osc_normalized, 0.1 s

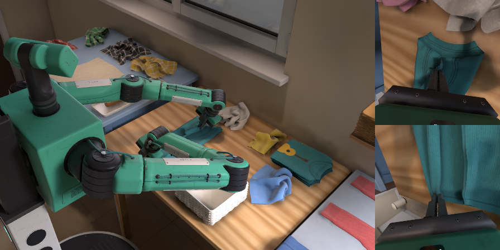R 394 28 29, -7 53 -84, 8 -84 -54, 4. L 727 7 34, -4 42 -91, 9 -90 -42, 3. Base. Camera -235 -946 1114, 53 58 -62, 74 -68 0

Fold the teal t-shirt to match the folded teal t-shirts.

[-0.002, 0.012, 0.020, -0.031, -0.004, 0.000, 0.90, -0.001, 0.015, 0.026, -0.024, -0.003, 0.000, 1.00, 0.000, 0.000, 0.000]
